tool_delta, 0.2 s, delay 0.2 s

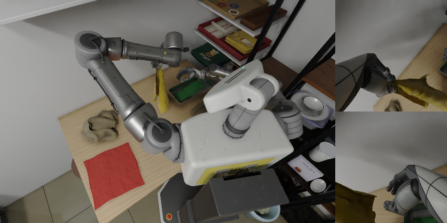R 98 877 870, -83 35 -44, -47 -1 88, 24, tips 15 31 134, 25 71 135, 7 71 135, -11 71 132. L -44 669 761, -22 97 -11, 45 0 -89, 0, tips 17 -41 136, 25 -54 136, 7 -54 137, -11 -51 131. Base. Camera 1087, 1 83 56, 100 -2 0

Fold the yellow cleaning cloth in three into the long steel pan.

R508511509494503503501t500500500i500500500m500500499r500500500 L505499499497500486500t503479492i497512495m500507496 B500500500
